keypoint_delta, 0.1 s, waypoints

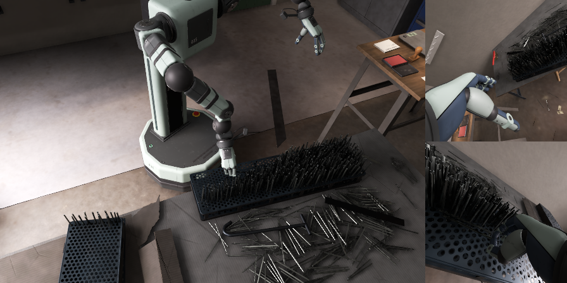R 127 1080 759, 24 97 -5, 1 -5 -100, 0, tips 14 32 91, 16 44 92, 5 36 58, -8 35 51. L 403 752 1139, 0 100 0, -73 0 68, 81, tips 13 10 103, 18 -89 104, 3 -89 105, -11 -90 102. Base. Camera 1161, 3 76 65, 100 -4 0

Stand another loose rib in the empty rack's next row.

R526479497459506481465502482t501503499i500497498m500500500r500500500 L499500500501500499501499499 B500499500
